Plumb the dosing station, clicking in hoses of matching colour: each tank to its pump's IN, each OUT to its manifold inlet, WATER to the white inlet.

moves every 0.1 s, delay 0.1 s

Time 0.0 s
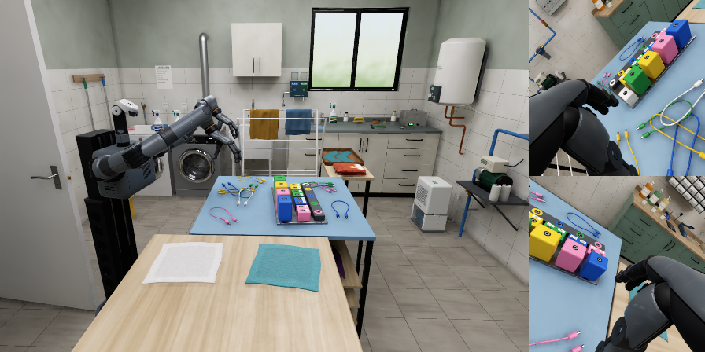C520 R453607604500600500597500477096t517487622i529606624m506607625r482607621e370588549 L440604709500600501403500524096t517513622i529394623m506393625r482393621e362614759

hold
B504500506
B512500521
B522501540
R504502502 L504502502 B529501553
R505502504 L504503504 B530501552
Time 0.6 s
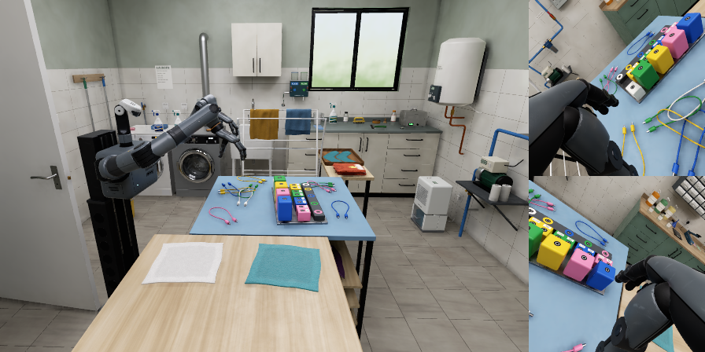C520 R461606614500600500599500485096t517487622i529606624m506607625r482607621e380588551 L439603718501600501401501517096t517513622i529394623m506393625r482393621e360614761

R502501503 B524501541
B513500523
L494496497
R494496495 L494496495
hold
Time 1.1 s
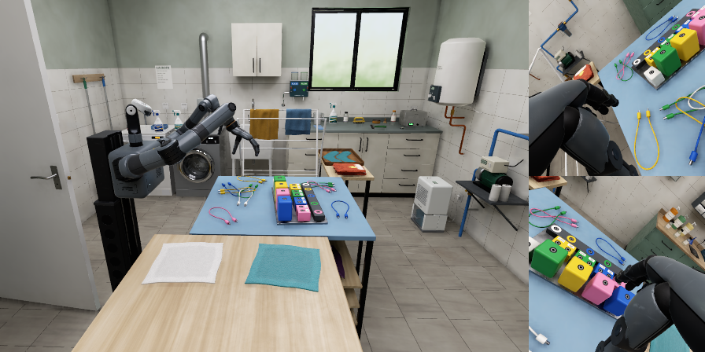C520 R472607631500600499600500495096t517487622i529606623m506607625r482607621e401588561 L440604731500600500400500506096t517513622i529394623m506393625r482393621e355614765

hold
hold
hold
R498499500
hold
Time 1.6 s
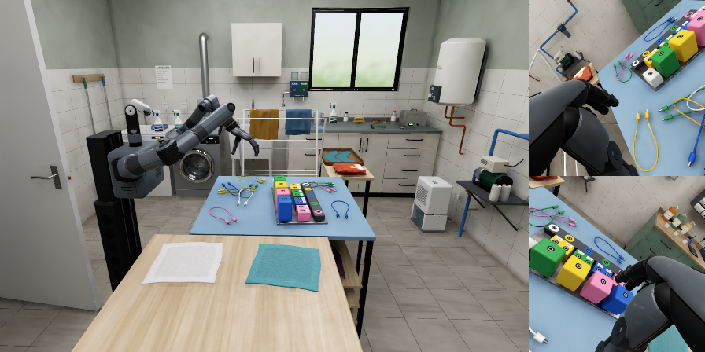C520 R473607630500600500600500495096t517487622i529606623m506607625r482607621e400588560 L441604730500600500400500507096t517513622i529394623m506393625r482393621e355614765

hold
hold
R501498501 L501498501
R500491500e500491500 L500491500e500491500
R499482500e500483500 L499483499e500483500
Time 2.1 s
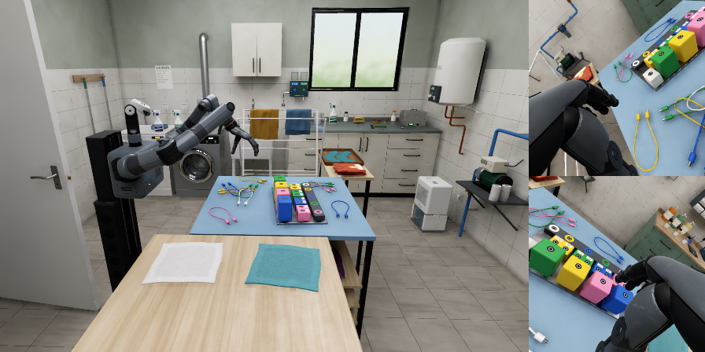C520 R472606630500600500600500495096t517487622i529606623m506607625r482607621e400588560 L441603730500600501400500507096t517513622i529394623m506393625r482393621e355614765

R499476499e500478500 L499476499e500477500
R499474499e500476501 L499473500e500474500
R500474500e500476501 L500474500e500474500
R500477500e500477501 L500477500e500477500
R500481500e500480500 L500480500e500481500
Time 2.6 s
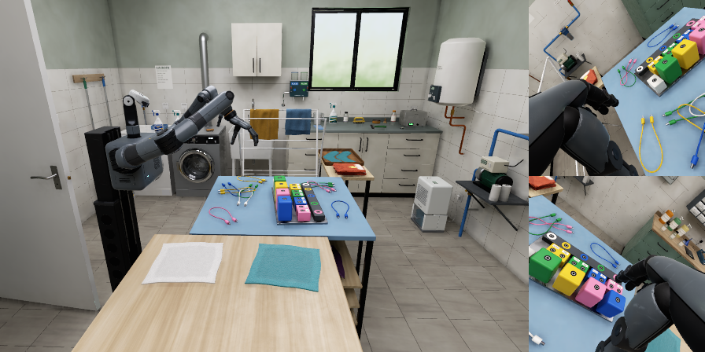C520 R472593630500600500600500495096t517487622i529606623m506607625r482607621e400576560 L440590730500600501400500507096t517513622i529394623m506393625r482393621e355601765

R500482500e500481499 L500482500e500483500
R500487500e501483498 L500487500e500487501
hold
hold
hold
